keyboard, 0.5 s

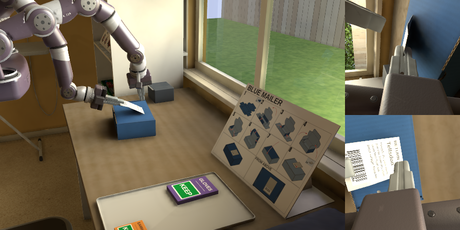R -138 518 1412, 3 94 35, 96 -12 25, 0. L -230 542 1409, 92 33 22, -32 94 -8, 0. Base. Camera 667, 0 39 92, 100 1 0

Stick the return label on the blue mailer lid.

R> a6 f39 w25 L> a7 f23 s2 x1
